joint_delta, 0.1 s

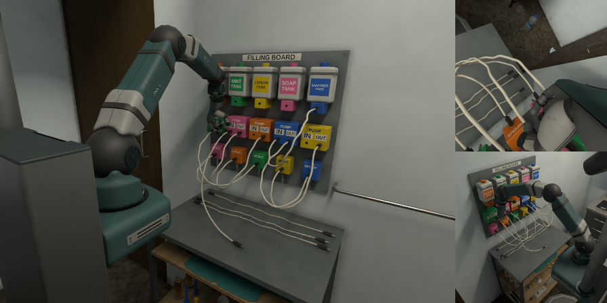R joints -12 36 72 59 -89, 668 98 366, 28 -55 -78, -4 81 -59, 6, tips 18 32 106, 18 62 108, 6 43 74. Torso joints 803. Base. Camera -251 -489 591, 82 50 -28, 53 -85 3

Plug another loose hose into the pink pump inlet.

R492413582501515501t499499500i500501501m500500500 B500500500
